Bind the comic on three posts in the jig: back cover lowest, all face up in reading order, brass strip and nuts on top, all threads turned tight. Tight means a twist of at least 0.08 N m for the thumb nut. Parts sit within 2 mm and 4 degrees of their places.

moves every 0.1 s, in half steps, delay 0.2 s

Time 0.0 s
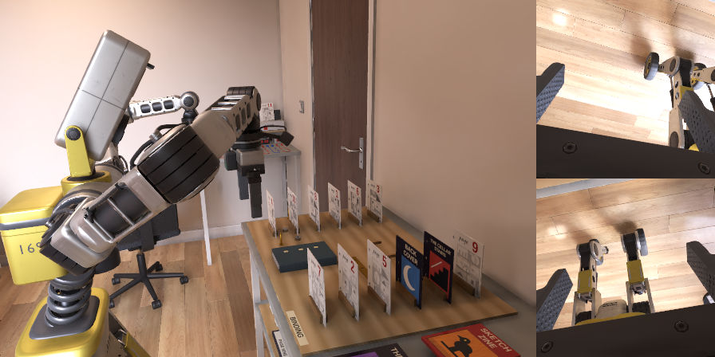C516 R488571447500600500525500403110e470530379 L435579588500600500525500403110e364534578

hold
R500494500 L500494500
R500482500e500482500 L500482500e500482500
R500466500e500464500 L500466500e500464500
R500454500e500456500 L500454500e500456500
R500448500e498456501 L500448500e502454499
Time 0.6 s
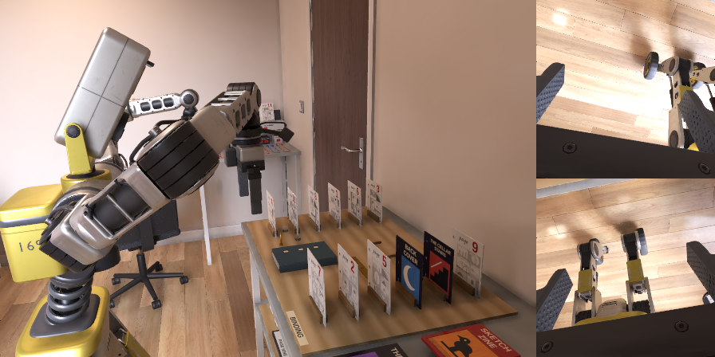C516 R488567447500600500525500403110e470526379 L435575588500600500525500403110e364530578

R500452500e498458501 L500452500e502456499
R500460500e500460500 L500460500e500460500
R500470500e502462499 L500470500e498464501
R500482500e502472496 L500484500e498474504
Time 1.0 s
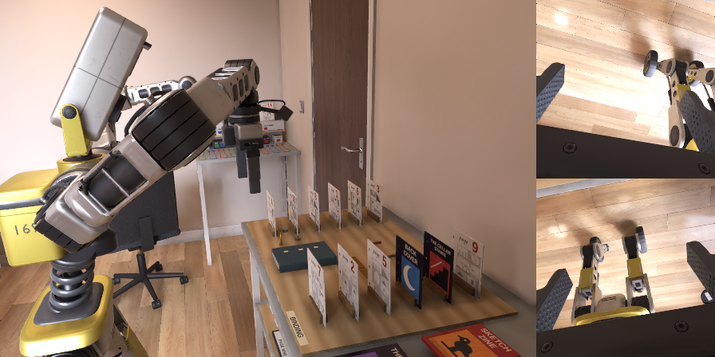C516 R488557447500600500525500403110e470518379 L435565588500600500525500403110e364523578

hold
hold
hold
hold
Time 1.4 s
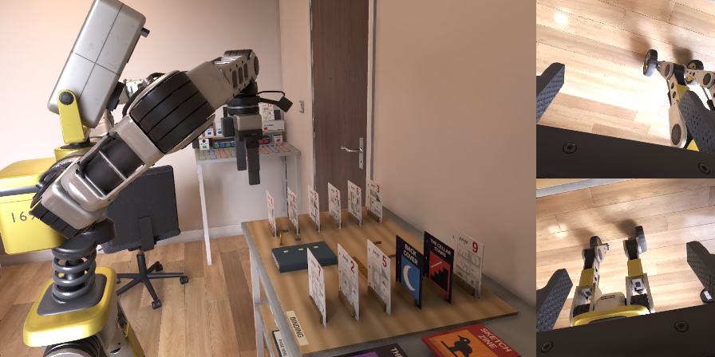C516 R488554447500600500525500403110e470512378 L435562588500600500525500403110e364517578

hold
R500500500 B501500502
B503500508
B505500516
B508500524
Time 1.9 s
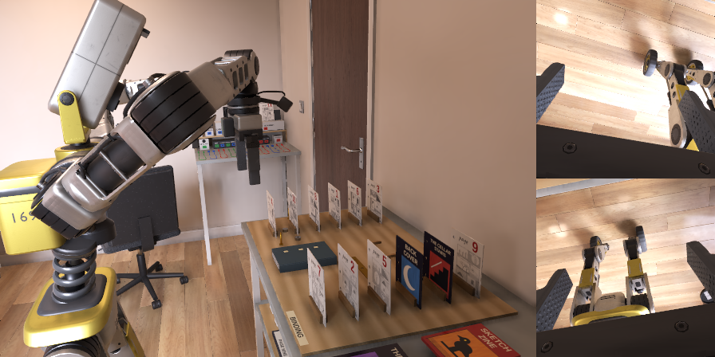C516 R489554448500600500526500404110e472513379 L434562589500600500526500403110e363517578

R499500503 L498500501 B510500532
B513501540
B515501546
B518501552
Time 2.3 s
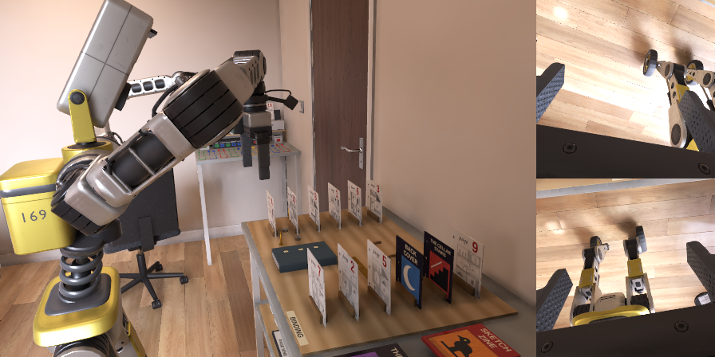C516 R493554459500600500535500406110e483513389 L426562594500600500535500406110e356517577

L500500500 B519501559
B521501564
L498500501 B522501569
R501500502 L498500501 B524502573
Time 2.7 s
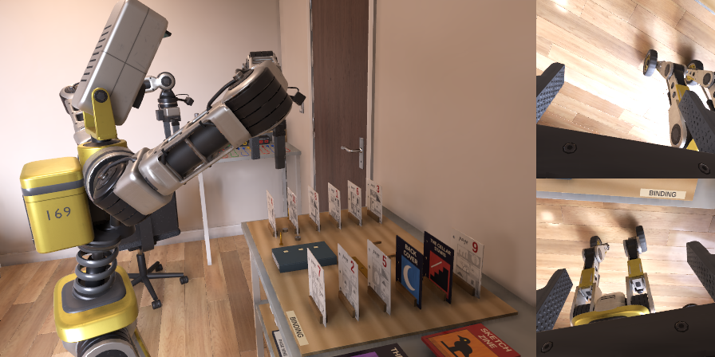C516 R500554481500600500551500414110e502513410 L409562601500600500551500414110e344517572

R501500502 B525502576
B526502578
B526502580
B527502582
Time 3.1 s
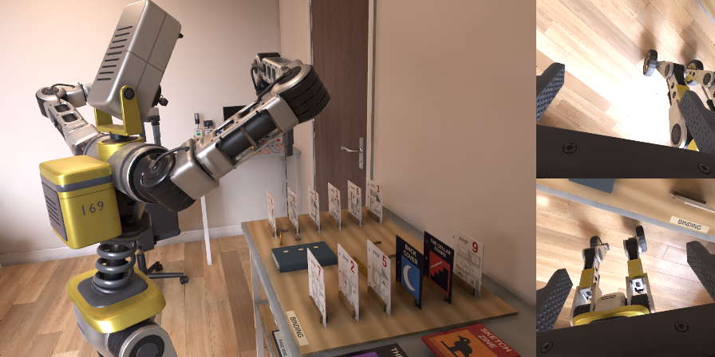C516 R502554506500600500567500426110e516513433 L389562606500600500567500426110e333517565

B527502582
B526502581
B526502579
B525502577
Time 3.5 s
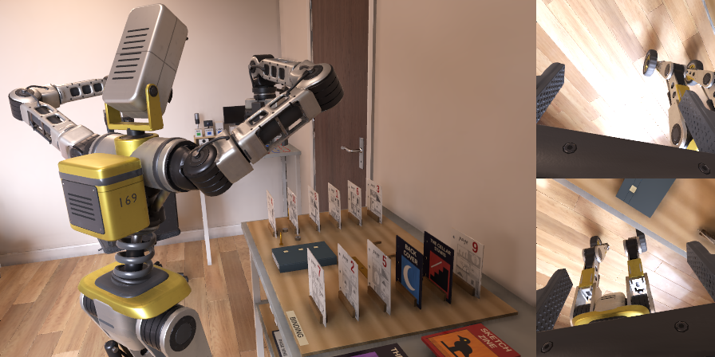C516 R498554538500600500584500445110e529513470 L363562606500600500584500445110e319518553

B524501574
B523501571
B522501567
B520501561
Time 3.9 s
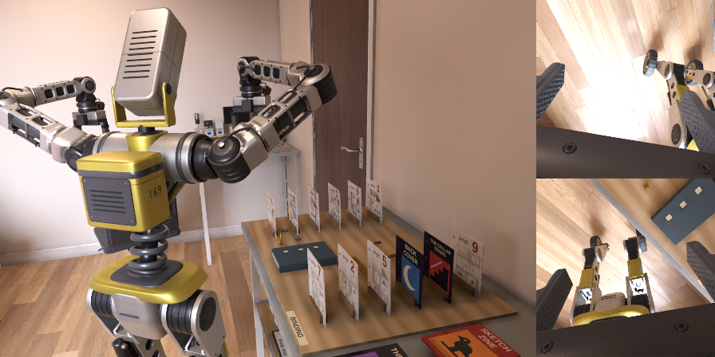C516 R485554568500600500595500469110e533513516 L337562599500600500595500469110e308518534

B518501555
B516501549
B514501542
B512501535
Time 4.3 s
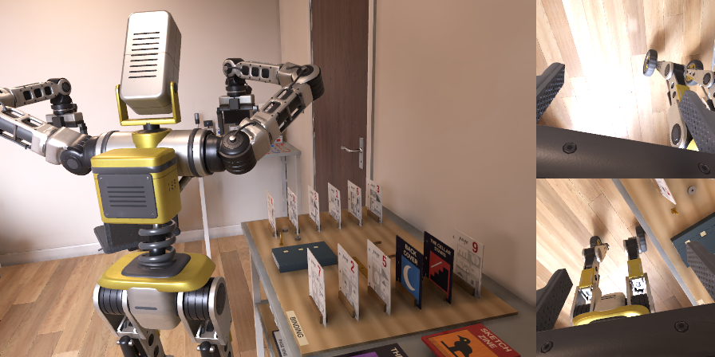C516 R472554586500600500599500486110e529513543 L322562591500600500599500486110e303518522

R502500499 L501500502 B509500528
B506500520
B504500512
L502498499
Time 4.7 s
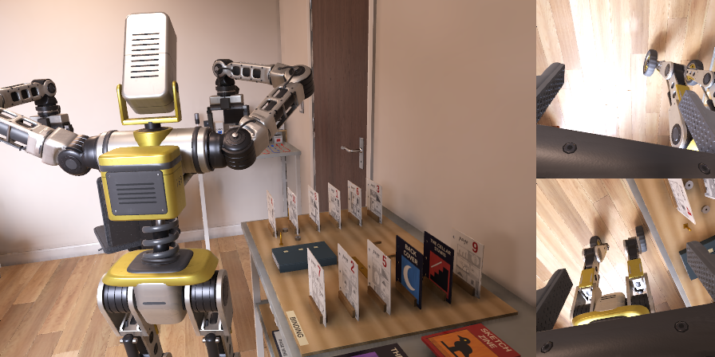C516 R465554594500600500600500495110e525513556 L314562586500600500600500495110e302517515

R502500499 B500500498
B500500492
B500500486
B500500481
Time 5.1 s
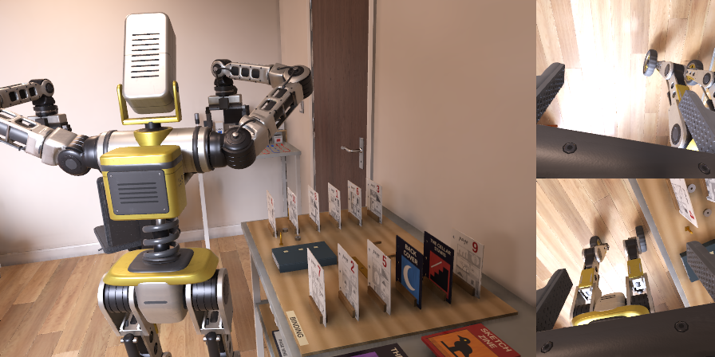C516 R465554594500600500600500494110e525513556 L314562587500600500600500494110e302517516

B500500476
L501500502 B500500471
B500500466
B500500462
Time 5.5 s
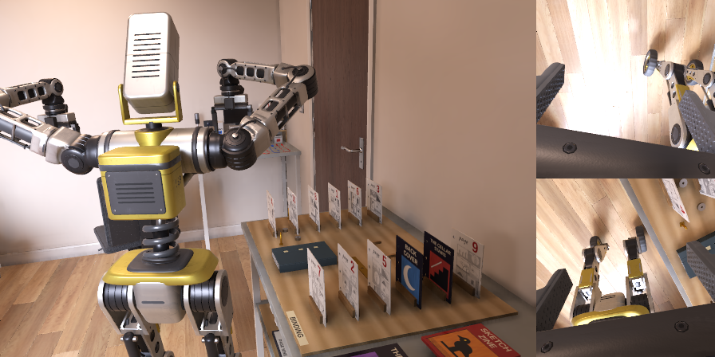C516 R472554591500600500599500487110e529513548 L321562594500600500599500487110e304517525

B500500457
B500500452
R502500499 B500500448
L501500502 B500500444
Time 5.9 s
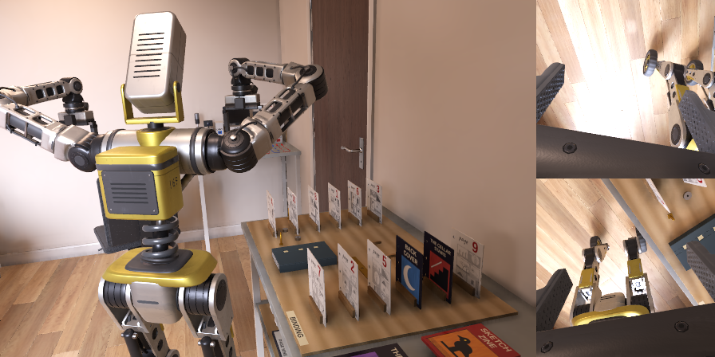C516 R483554584500600500597500474110e534513534 L334562607500600500597500474110e308517541

B500500440
B500500436
B500500433
L502500499 B500500430
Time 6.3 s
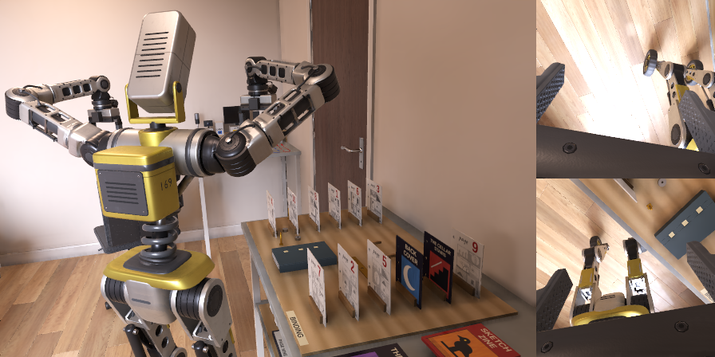C516 R495554573500600500591500460110e537513519 L351562620500600500591500459110e314517556

B500500427
B500500424
B500500422
B500500420
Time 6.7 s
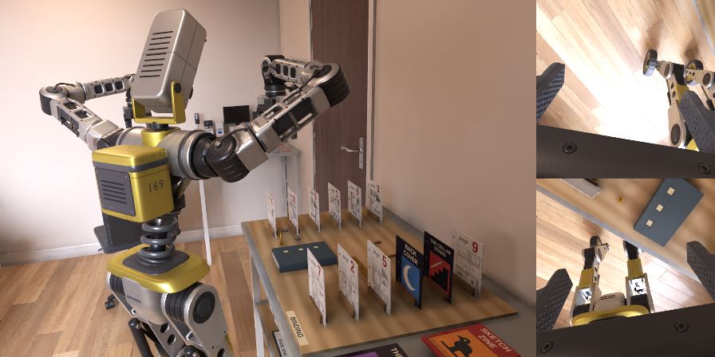C516 R510554553500600500579500438110e537513488 L383562634500600500579500438110e332517583

B500500419
B500500417
B500500416
B500500415
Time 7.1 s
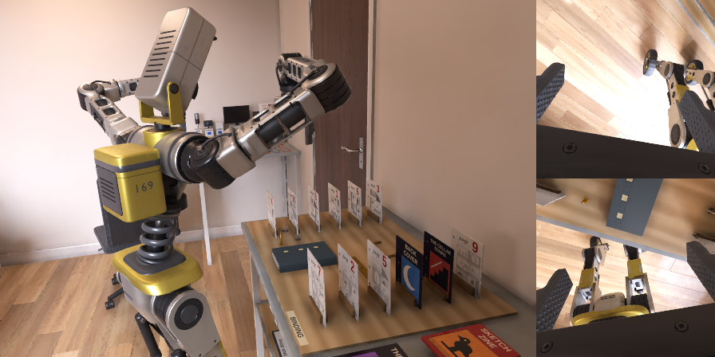C516 R520554530500600500561500421110e530513460 L417562640500600500561500421110e355517603

B500500415
B500500415
B500500416
B500500416
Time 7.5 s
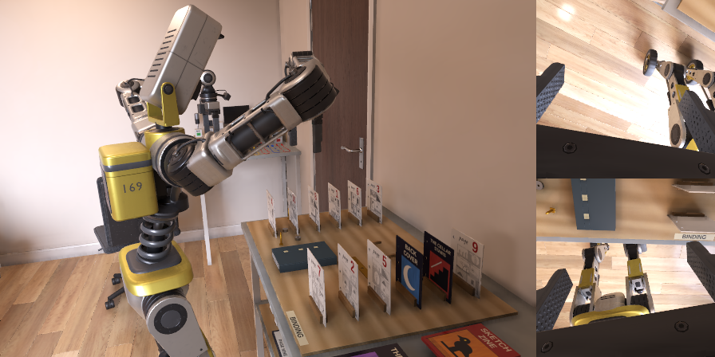C516 R524554504500600500538500407110e515513433 L453562637500600500538500407110e384517618

B500500417
B500500418
B500500420
B500500422
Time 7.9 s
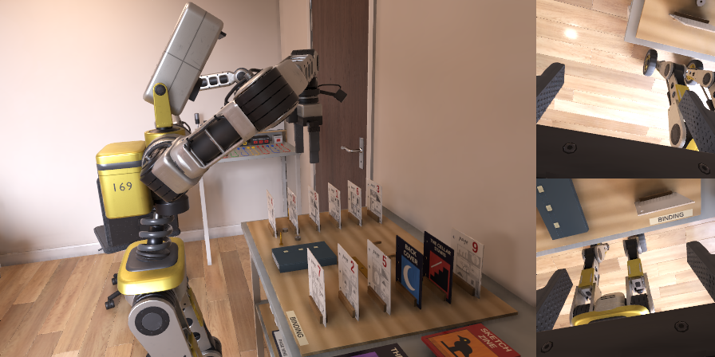C516 R521554478500600500513500401110e495513412 L486562625500600500513500401110e415517624

B500500424
B500500426
B500500429
B500500432
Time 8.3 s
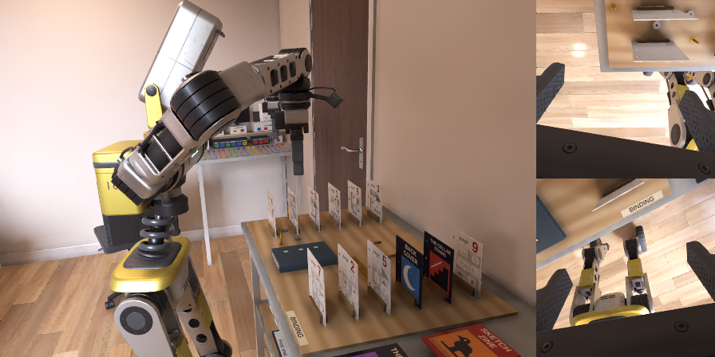C516 R514554458500600500492500400110e477513401 L510562609500600500492500400110e436517623

B500500436
B500500440
B500500443
B500500447
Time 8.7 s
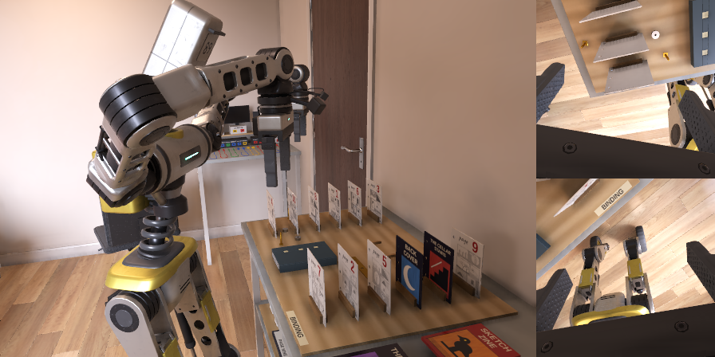C516 R502554439500600500470500405110e450513390 L532562587500600500470500405110e467517616

B500500452
B500500456
L499500503 B500500460
B500500465
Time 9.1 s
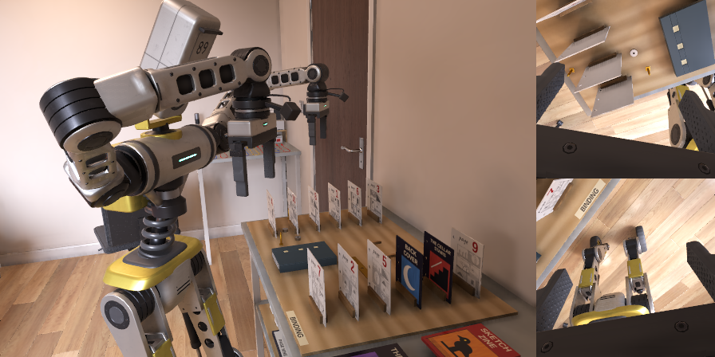C516 R492554429500600500457500410110e436513388 L542562571500600500457500410110e480517610

B500500471
R501500502 B500500476
B500500481
B500500486
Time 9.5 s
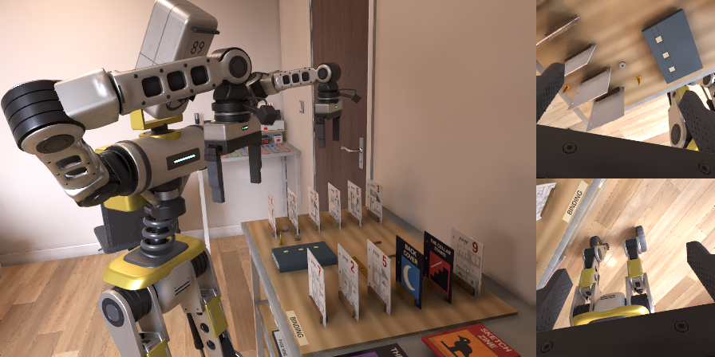C516 R484554422500600500448500414110e424513387 L549562559500600500448500414110e491517603

L498500501 B500500491
hold
hold
hold
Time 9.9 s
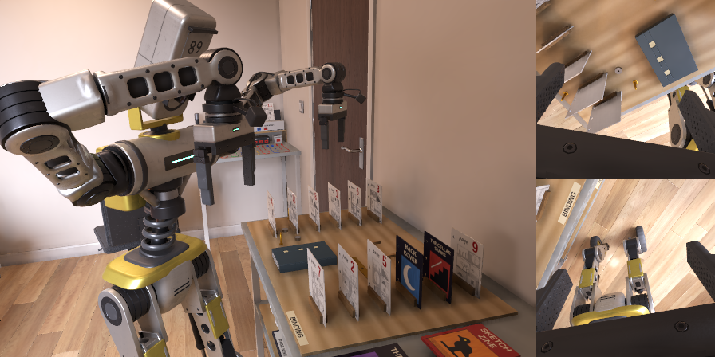C516 R481554420500600500445500416110e418513387 L550562554500600500445500416110e496517600

hold
hold
L503500501
L510504500499504496500
L519508499496508491500
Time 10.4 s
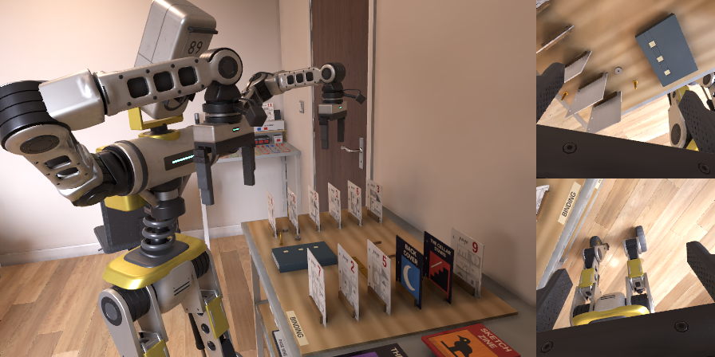C516 R481554420500600500445500416110e418513387 L550562554500600500445500416110e496517600

L530510498495512486500
L540512499494516480500e500514507
L551514496495520475500
L561514494496526469500
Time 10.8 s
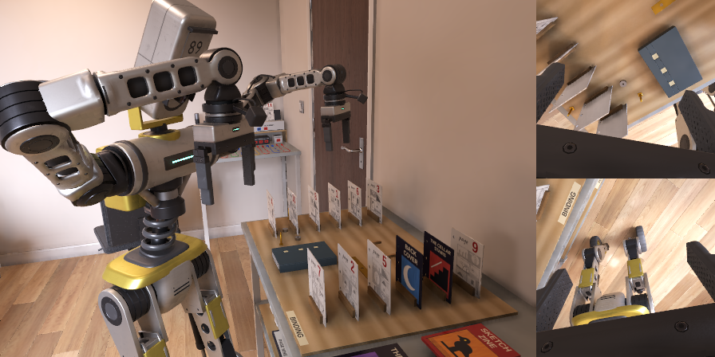C516 R481554420500600500445500416110e418513387 L556564554508600497439502420110e496520601

L570514493497530463500
L577510488498536458500e505532511
L581504480499540452500e508536509
L585498472504544446500e513544508
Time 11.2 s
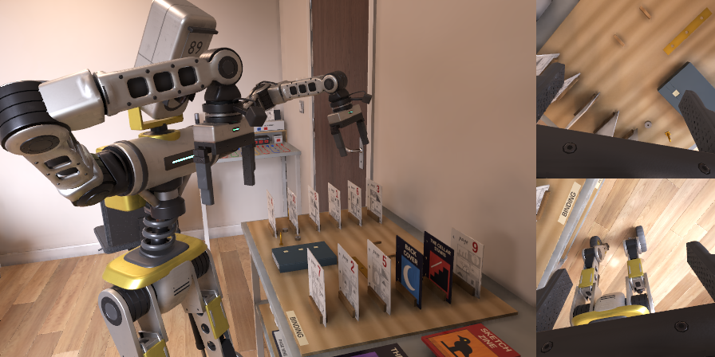C516 R481554420500600500445500416110e418513387 L570567553531594489426517434110e497526603

L587490464509550440500e516548506
L586478452513554435500e518548502
L580466440519556429500e524548496
L569456428524556422500e525554495
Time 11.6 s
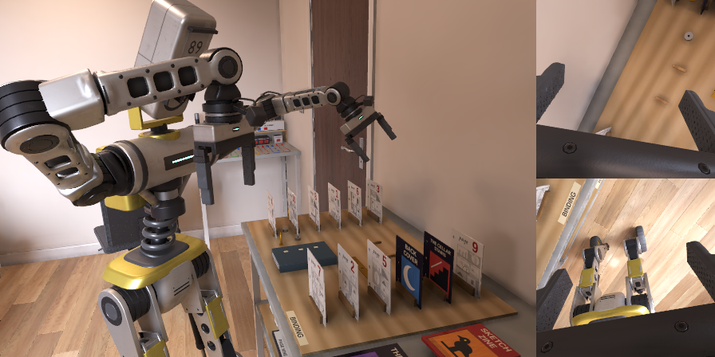C516 R481554420500600500445500416110e418513387 L589566546561576476422551464110e500535605

L557446417525554417500e528552491
L542440410527550413500e529546485
L527440409528546415500e530544479
Re501498502 L510446406527542420500e532536476
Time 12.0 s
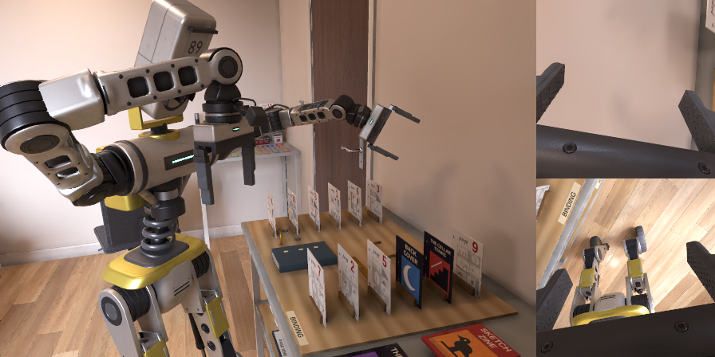C516 R481554420500600500445500416110e418513387 L603556530581538456459591504110e506547603

L493454402527538423500e532528476
L476458392529540422500e536524468
L464478391527540430500e537518465
L460496401527538440500
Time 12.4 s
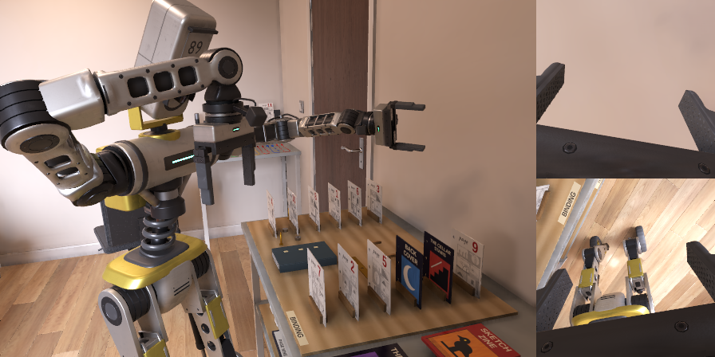C516 R481554420500600500445500416110e418513388 L603545508576501435523593528110e513555598

L460516414527536452500
L462534424531534461500
L462546431535532466500e524486471
L462558439537532469500e522490472
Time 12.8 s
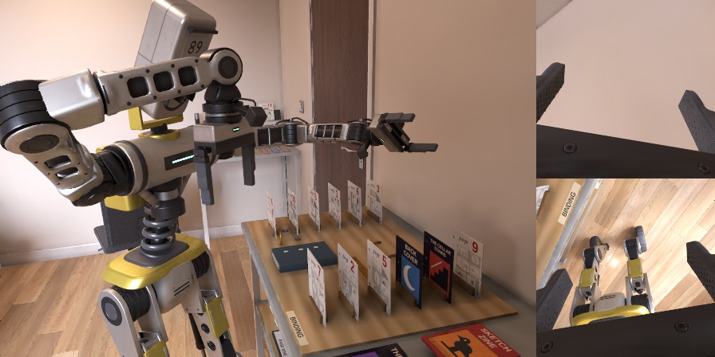C516 R481554420500600500445500416110e418513388 L595545487551489415567567532110e520557591

L463570450542530473500e521486474
L468572464545530474500e519480475
Re498498501 L474576477546528475500e517474476
L483578490547524477500
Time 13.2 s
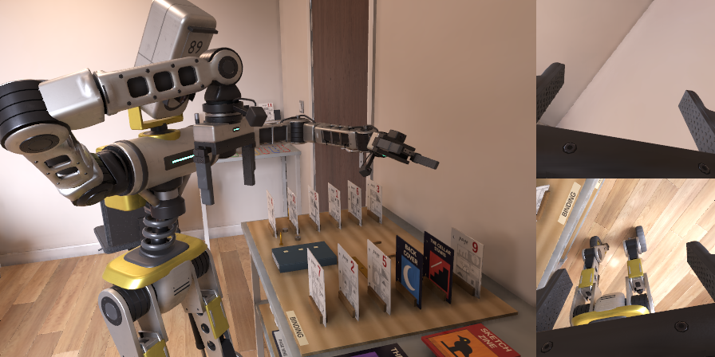C516 R481554420500600500445500416110e418512387 L586560474526511404589536528110e526553583

L490576502548520481500
L496570515546516483500
L504564527545514484500e505474487
L510556532541510486500e506468484
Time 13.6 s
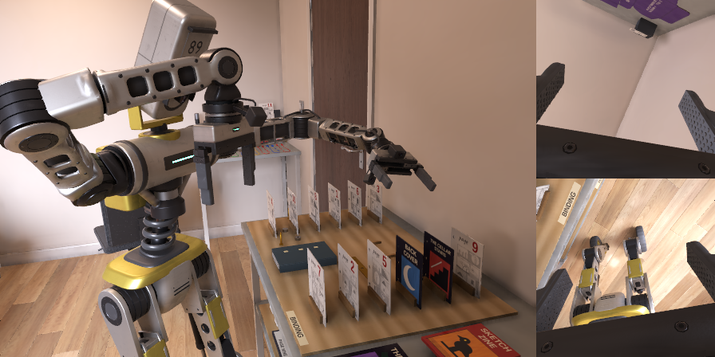C516 R481554420500600500445500416110e418512388 L583577474515542410597513522110e529547579

L512546535538508488500
L515538536534506489500
L514530534529502489500
L513522530524502493500
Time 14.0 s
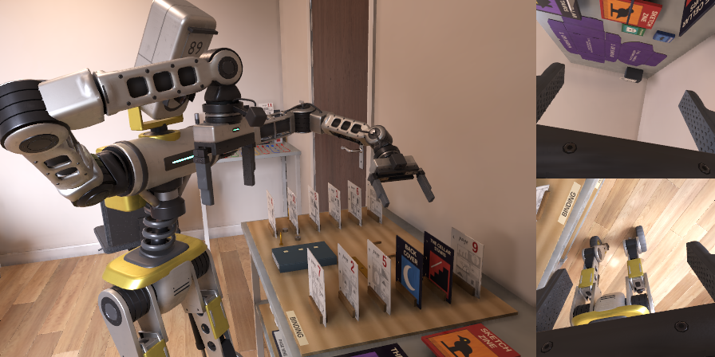C516 R481554420500600500445500416110e418512388 L586588482515564425599497517110e530542576

L512514524518502495500
L507510517512500496500
L504506509
hold
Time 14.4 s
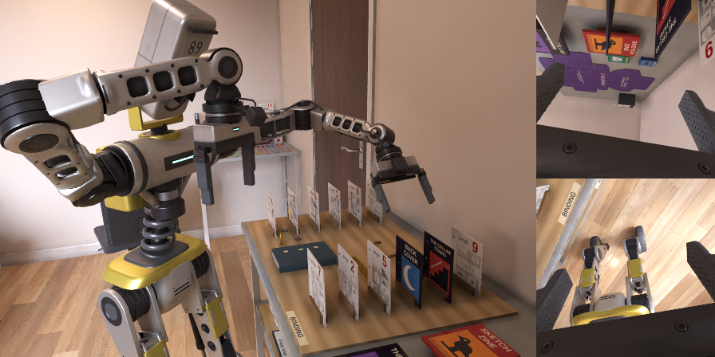C516 R481554420500600500445500416110e418512388 L588591487517574435598490515110e530540575

hold
hold
L509506506497496499500
L522512514491490501500
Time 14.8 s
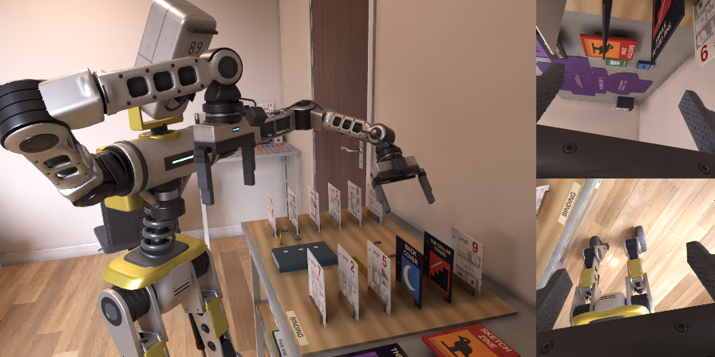C516 R481554420500600500445500416110e418512388 L588592488517574435598490515110e530540575

L538510523484484501500
L548506530481478501460
L553510534480476502460
L554520533478476500460
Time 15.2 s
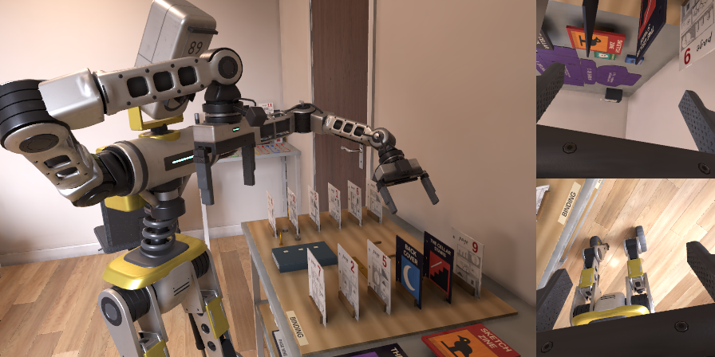C516 R481554420500600500445500416110e418512388 L594594491523569431597492525105e529543577

L547548529481478501460
L533574523487484502464
L519590514493492500500e509540484
L509596506497496499500e510544479
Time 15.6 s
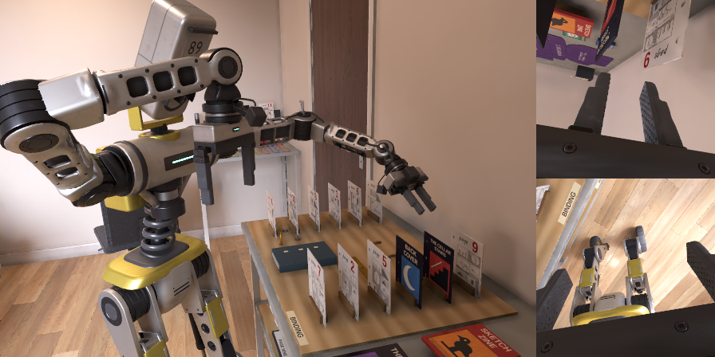C516 R481554420500600500445500416110e418512388 L606604499535558426591499542013e529552578

L504596499
L505596497499498498500
L512584482
L516570470
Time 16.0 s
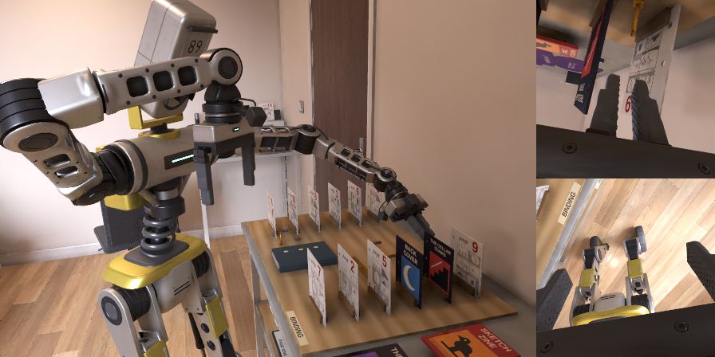C516 R481554420500600500445500416110e418512388 L607622499536557426590500544013e531560575

L515546465
L512526475
L508510487
hold
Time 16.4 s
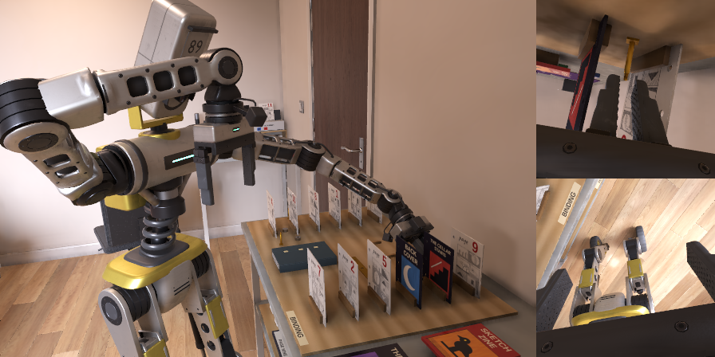C516 R481554420500600500445500416110e418512388 L610636493537556426590499544013e532571564

hold
hold
L505510487
L513522474
L516526470
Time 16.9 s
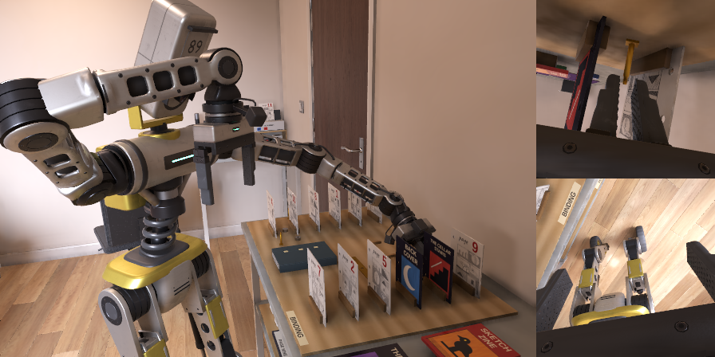C516 R481554420500600500445500416110e418512388 L611636492537556426590499544013e533574560

L513518476498500501500
L506510488
hold
L500500500
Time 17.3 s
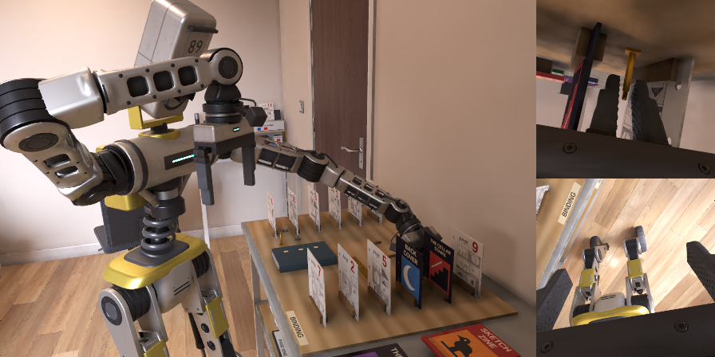C516 R481554420500600500445500416110e418512388 L614641487536556426590500544013e533578551

L500500500500500500487
L500500500
hold
hold
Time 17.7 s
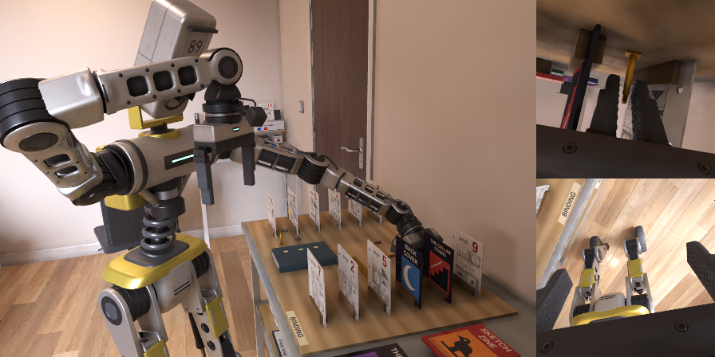C516 R481554420500600500445500416110e418512388 L614641486537556426590500544005e533578549

L501498502
L497484509
L490468521
L480450538
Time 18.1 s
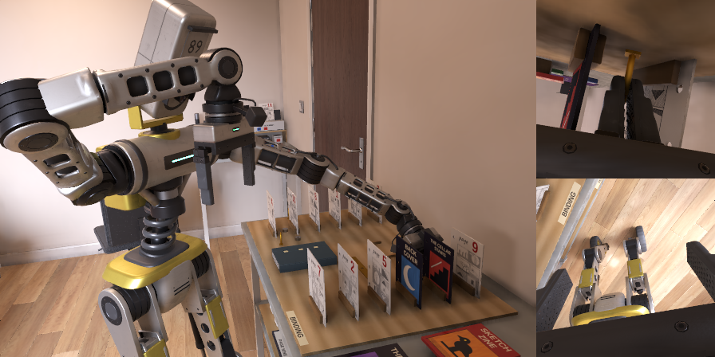C516 R481554420500600500445500416110e418512388 L614640487536556426590500544005e533577552

L474436547500502500500
L476418536500504500500
L481404518500508500500
L485396506501508502500e496434537
